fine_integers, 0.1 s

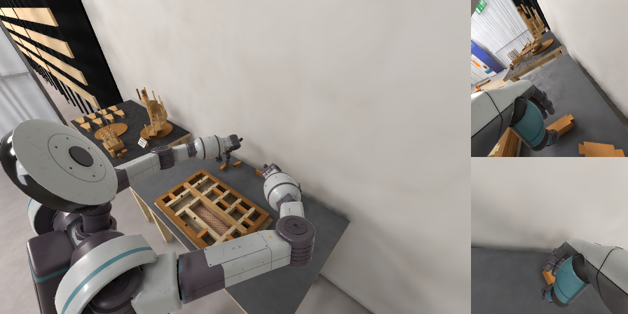R 897 -180 888, 1 1 -100, 83 -56 0, 32, tips 21 32 153, 34 85 154, 9 85 154. L 896 371 845, 0 1 -100, 22 -98 -1, 34, tips 22 -31 153, 34 -85 155, 10 -85 154. Base. Camera 135 -567 1848, 53 57 -63, 69 -72 -6
89699,-17970,88785,-27748,-14671,-149,3249,2102,3176,15287,3417,8475,15428,928,8454,15421,89622,37142,84528,-31155,-3453,-34,3366,2180,-3091,15287,3417,-8476,15474,951,-8518,15409,0,0,0

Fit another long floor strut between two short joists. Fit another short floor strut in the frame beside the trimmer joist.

90579,-19528,88711,-28917,-12406,-31,3276,2128,3216,15288,3412,8403,15433,925,8410,15415,89583,37127,84492,-31155,-3453,-22,3415,2199,-3039,15286,3418,-8555,15474,950,-8525,15406,10,10,-1
